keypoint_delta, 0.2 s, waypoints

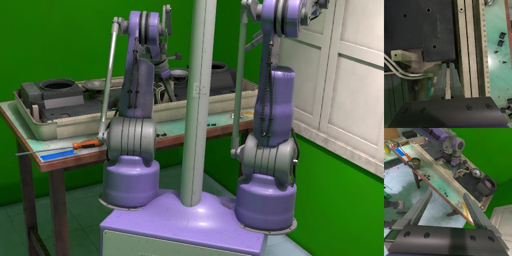R 209 391 1682, -65 63 42, 38 -22 90, 80. L -52 685 1934, 33 93 18, 47 0 -88, 7. Camera 740, 1 38 92, 100 -3 0

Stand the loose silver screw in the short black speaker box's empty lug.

L500501500497500507504500494
